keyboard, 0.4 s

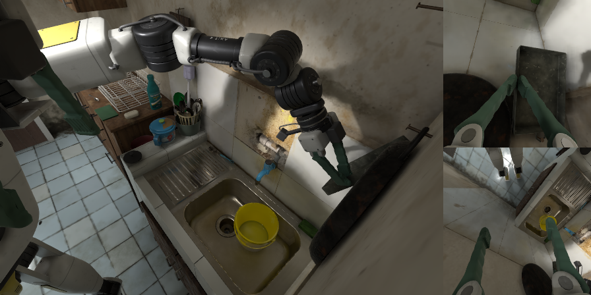R -194 195 173, 0 100 0, 7 0 100, 124. L 309 405 327, 57 75 -35, 66 -15 74, 2. Camera 868, 2 69 73, 100 -3 0

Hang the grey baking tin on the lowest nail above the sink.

L> d2 f2 s2 k1 l1 x2
